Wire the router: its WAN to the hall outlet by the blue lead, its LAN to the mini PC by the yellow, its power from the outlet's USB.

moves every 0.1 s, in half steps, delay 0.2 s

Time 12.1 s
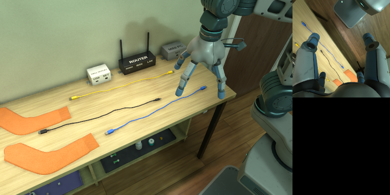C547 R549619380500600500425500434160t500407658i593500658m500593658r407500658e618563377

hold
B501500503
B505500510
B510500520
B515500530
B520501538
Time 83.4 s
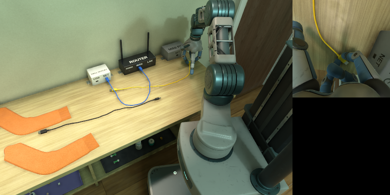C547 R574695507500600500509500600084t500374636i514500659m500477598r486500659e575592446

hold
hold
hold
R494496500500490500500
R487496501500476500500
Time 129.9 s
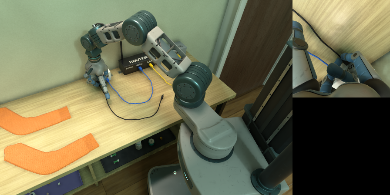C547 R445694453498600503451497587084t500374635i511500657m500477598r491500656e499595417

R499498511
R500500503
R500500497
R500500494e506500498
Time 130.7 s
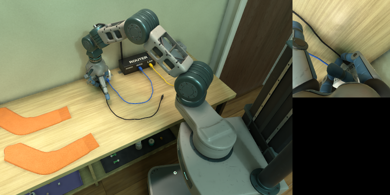C547 R445694452497600505453494588084t500374635i511500658m500477598r493500655e501593416

hold
R500502497i505500500r495500500
Rr495500500
Rr495500500
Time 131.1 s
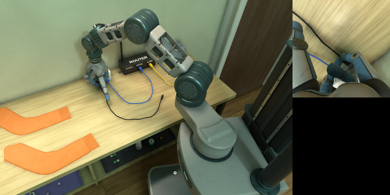C547 R445694451497600505453494588084t500374635i510500657m500477598r492500655e501593416

R501500501i505500500r495500500
Ri505500500r495500500
Ri506500500r493500501
Ri505500500r492500502
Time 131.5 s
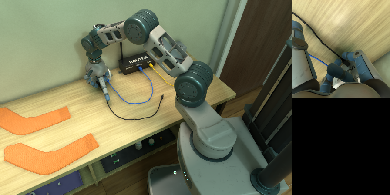C547 R445694451497600505453494588084t500374635i516500657m500477598r487500655e501593416

hold
hold
Rr498500501
hold
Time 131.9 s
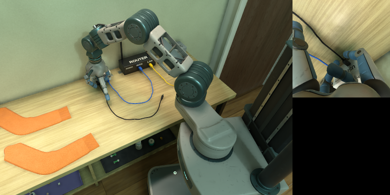C547 R445694451497600505453494588084t500374635i522500657m500477598r479500657e501593416

hold
R503472495
R511446488501502499500
R534436475501506499500
R562446464499512499500
R588464467496522498500
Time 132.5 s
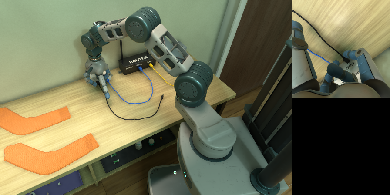C547 R447687449497600505454494588084t500374635i522500657m500477598r478500657e505586413

R608484474496528498500
R616496480496532498500
R619498483496534498500
R617498484497534497500e586468491
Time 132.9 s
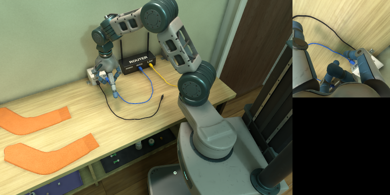C547 R463680443498600505466495594084t500374635i522500657m500477598r478500657e517577410

R617500487497532497500
R618502489497532500500
R616506486496534498500
R616512486496534498500
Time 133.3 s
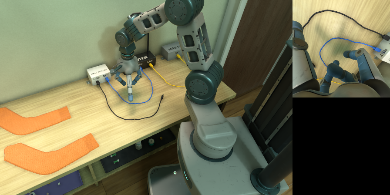C547 R492680440500600503493497600084t500374635i522500657m500477598r478500657e540568406

R614518487497532500500
R607532488497530500500e558496499
R594544489497526500500e544506514
R563550492497518500500e520512525
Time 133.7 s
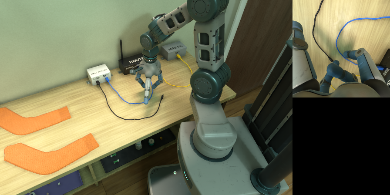C547 R513683437500600502515499599084t500374635i522500657m500477598r478500657e551565404

R531546496499510499500e500516527
R511530498
R503510500500500500500
hold
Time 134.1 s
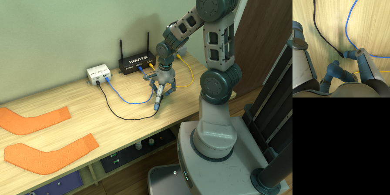C547 R527693435500600500529500596084t500374635i522500657m500477598r478500657e556567408

hold
R499512501
R499524501500498500500e489514515
R499524499e491514514
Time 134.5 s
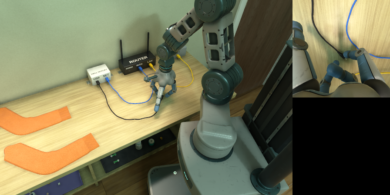C547 R528694435500600500529500596084t500374635i522500657m500477598r478500657e556568409

R501514499
R500506500
hold
hold
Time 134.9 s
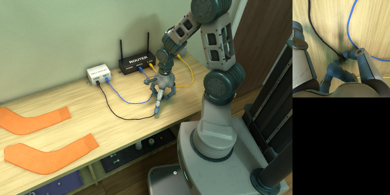C547 R528698435500600500528500596084t500374635i522500657m500477598r478500657e554570411

hold
Ri490500500r510500500
hold
Ri490500500r510500500
Ri494500500r506500500
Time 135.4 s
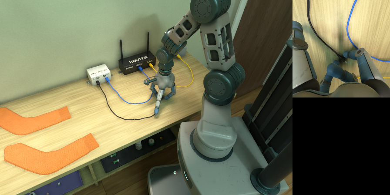C547 R528698435500600500528500596084t500374635i518500658m500477598r482500658e554570411

Ri493500499r507500499
Ri490500498r510500498
Ri487500496r513500496
Ri485500493r516500493
Ri483500490r518500490
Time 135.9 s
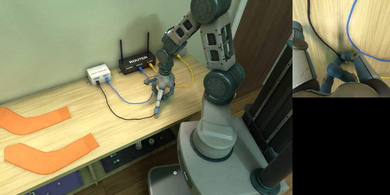C547 R528698435500600500528500596084t500374635i513500660m500477598r487500660e554570411

Ri485500492r515500491
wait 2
R500496500
R500486500
R500474500
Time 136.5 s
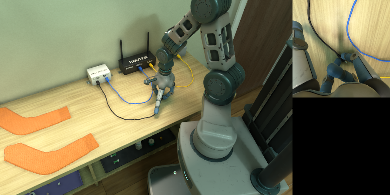C547 R528698435500600500528500596084t500374635i512500660m500477598r487500660e554570411

R500468500
R500478500
hold
R499500499
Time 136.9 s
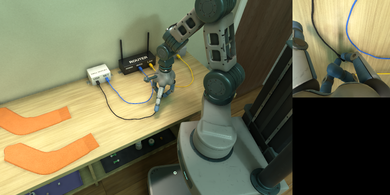C547 R528693435500600500528500596084t500374635i512500660m500477598r487500660e557568408

hold
R497498503500498500500
R482486516500488500500
R464476532500476500500
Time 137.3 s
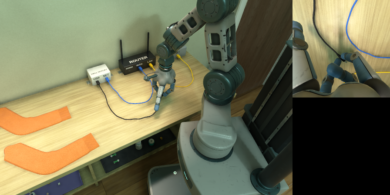C547 R528692435500600500528500596084t500374635i512500660m500477598r487500660e558568408

R445480549500464500500
R430492562500456500500
R421500567500450500500
R421502567500450500500
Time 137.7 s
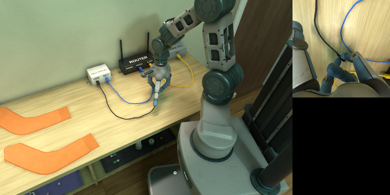C547 R519689443500600500508500600084t500374635i512500660m500477598r487500660e552570412

R422504569500450500500
R421508570503452500500
R425514572503456500500e445552543
R432516571501464501500
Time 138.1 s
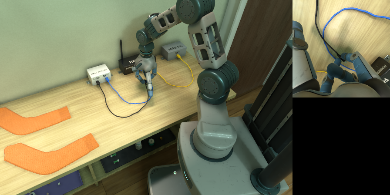C547 R504689456500600499475501597084t500374635i512500660m500477598r487500660e542576419

R449514564501480501500
R466510549
R484504527
hold
